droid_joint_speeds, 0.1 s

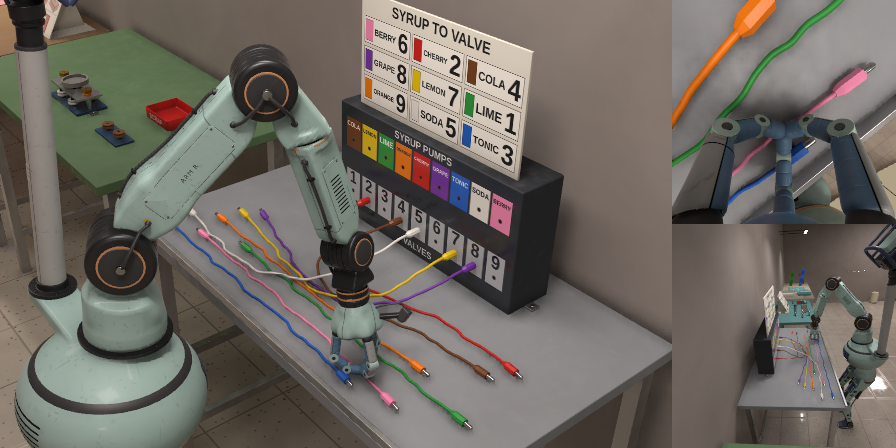R joints 27 32 127 138 -16 -5, 321 -238 6, -3 -24 -97, -95 -31 11, 0, tips 0 -6 132, 6 4 134, -6 3 133. Torso joints 305. Base. Camera -476 -1204 1101, 52 68 -52, 79 -61 0

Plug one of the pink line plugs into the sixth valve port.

[0.00, -0.19, 0.02, 0.36, -0.13, -0.38, 0.89, 0.000, -0.071, 0.015, 0.072, 0.040, 0.010, -0.066, 0.034, 0.010, 0.000, 0.000, 0.000, 0.00]
